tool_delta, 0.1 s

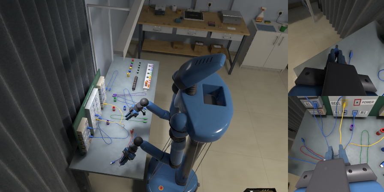R -83 1483 1195, -66 73 -17, -20 5 98, 21. L -98 1572 810, -53 73 -42, -64 -3 77, 12. Base. Camera 1686, 3 71 70, 100 -5 0

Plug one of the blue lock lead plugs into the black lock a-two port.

R505446531509500492500 L505470481485502518488 B500500500
